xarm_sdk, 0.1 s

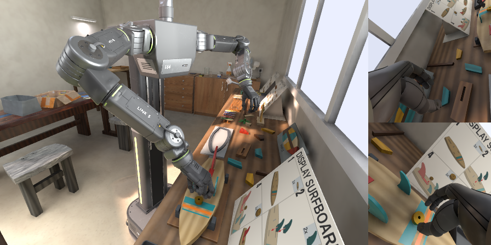R 487 -276 95, 0 0 -100, 94 35 0, 34, tips 13 16 105, 20 63 106, 5 62 105, -9 34 55, -19 34 49. L 404 221 230, 0 0 -100, -91 41 0, 30, tips 12 -17 104, 17 -60 105, 3 -61 105, -11 -61 102, -23 -63 92. Base. Camera 737 -643 517, -61 69 -39, 75 66 2
right.set_servo_cartesian([487.2, -276.1, 94.6, 180.0, -0.2, 110.2])
right.set_gripper_position(359)
right.move_thumb(12.6, 16.1, 104.8)
right.move_index(19.8, 63.1, 105.7)
right.move_middle(5.3, 62.3, 105.3)
right.move_ring(-8.8, 34.2, 54.8)
right.move_little(-18.6, 33.6, 49.2)
left.set_servo_cartesian([404.2, 221.0, 230.3, 179.9, -0.2, -114.1])
left.set_gripper_position(320)
left.move_thumb(12.3, -17.5, 104.4)
left.move_index(17.4, -60.0, 104.9)
left.move_middle(3.3, -60.9, 105.1)
left.move_ring(-11.0, -61.4, 102.3)
left.move_little(-23.5, -63.3, 92.0)
base.move(0.0, 0.0, 0.0)

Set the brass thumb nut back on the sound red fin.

right.set_servo_cartesian([487.2, -276.2, 73.7, 179.8, -0.1, 110.1])
right.move_thumb(12.5, 16.3, 104.8)
right.move_middle(5.4, 62.4, 106.0)
right.move_ring(-8.8, 34.3, 54.9)
right.move_little(-18.4, 33.6, 49.2)
left.set_servo_cartesian([404.2, 221.1, 230.3, 180.0, -0.3, -114.1])
left.move_thumb(11.7, -17.4, 104.2)
left.move_little(-23.4, -63.2, 92.0)
base.move(-0.2, -0.1, 0.0)
